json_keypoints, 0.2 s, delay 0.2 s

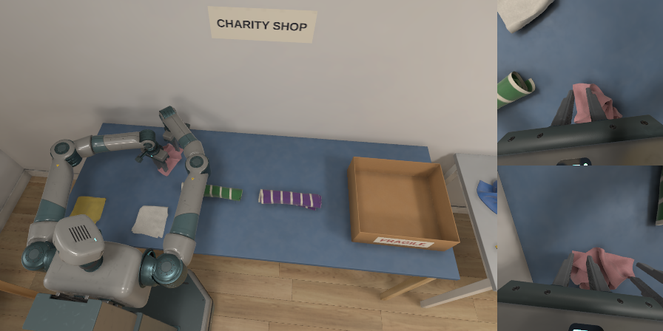R 778 -60 876, 0 0 -100, -96 27 0, 32. L 634 -4 875, 2 -1 -100, 36 93 0, 30. Base. Camera -157 -568 2245, 53 7 -85, 11 -99 -2
{"right": {"points": [777.9, -60.2, 995.9, 802.6, -67.0, 875.9, 752.9, -52.9, 876.0]}, "left": {"points": [631.3, -2.8, 995.2, 642.8, 19.4, 875.3, 624.9, -27.0, 875.3]}, "base": [0.0, 0.0, 0.000]}

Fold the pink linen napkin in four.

{"right": {"points": [776.4, -59.9, 964.7, 801.8, -67.2, 844.9, 752.1, -53.1, 844.6]}, "left": {"points": [635.8, -5.1, 964.7, 645.8, 18.0, 844.7, 627.5, -28.3, 844.6]}, "base": [-0.1, 0.2, 0.000]}
